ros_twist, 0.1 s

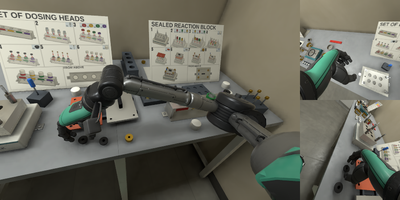R 450 23 28, 0 0 -100, 38 92 0, 38, tips 15 20 124, 24 74 125, 6 74 125, -10 40 66, -21 39 59. L 615 381 337, -5 -36 -93, -84 -48 23, 44, tips 15 -17 124, 21 -76 125, 4 -76 125, -12 -76 122, -28 -78 110. Base. Head -26 30. Camera 182 -39 390, 64 -38 -67, -43 -90 10

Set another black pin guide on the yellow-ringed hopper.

right_twist: {linear: {x: 0.002, y: 0.001, z: -0.027}, angular: {x: 0.00, y: 0.00, z: 0.00}}
right_gripper: {position: 0.039}
right_thumb: {thumb_x: 0.000, thumb_y: 0.000, thumb_z: 0.000}
right_index: {index_x: 0.000, index_y: 0.000, index_z: 0.000}
right_middle: {middle_x: 0.000, middle_y: 0.000, middle_z: 0.000}
right_ring: {ring_x: 0.000, ring_y: 0.000, ring_z: 0.000}
right_little: {little_x: 0.000, little_y: 0.000, little_z: 0.000}
left_twist: {linear: {x: 0.000, y: 0.000, z: 0.000}, angular: {x: 0.00, y: 0.00, z: 0.00}}
left_gripper: {position: 0.044}
left_thumb: {thumb_x: 0.000, thumb_y: 0.000, thumb_z: 0.000}
left_index: {index_x: 0.000, index_y: 0.000, index_z: 0.000}
left_middle: {middle_x: 0.000, middle_y: 0.000, middle_z: 0.000}
left_ring: {ring_x: 0.000, ring_y: 0.000, ring_z: 0.000}
left_little: {little_x: 0.000, little_y: 0.000, little_z: 0.000}
cmd_vel: {linear: {x: 0.000, y: 0.000}, angular: {z: 0.00}}
head: {pan: 0.00, tilt: 0.00}
